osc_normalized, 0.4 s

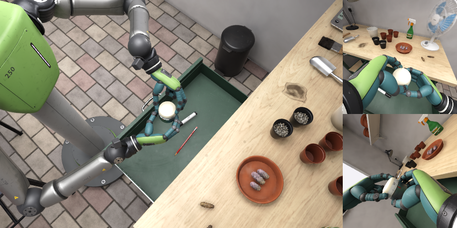R 561 34 304, 14 99 10, 99 -14 0, 55, tips 15 11 125, 21 81 125, 4 81 125, -12 73 122, -28 75 109. L 561 45 341, 11 -63 -77, -99 -16 -1, 54, tips 15 -12 124, 24 -80 125, 7 -82 126, -10 -43 56, -22 -42 51. Camera 685 -278 1124, -12 36 -92, 95 30 -1

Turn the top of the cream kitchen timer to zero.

[-0.006, -0.006, -0.009, -0.010, 0.005, -0.263, 0.16, -0.011, 0.001, -0.005, 0.000, 0.000, 0.000, 0.000, 0.000, 0.000, 0.000, 0.000, 0.000, 0.000, 0.000, 0.000, -0.008, 0.000, -0.001, 0.004, 0.001, 0.424, 0.19, 0.000, 0.000, 0.000, 0.000, 0.000, 0.000, 0.000, 0.000, 0.000, 0.000, 0.000, 0.000, 0.000, 0.000, 0.000]
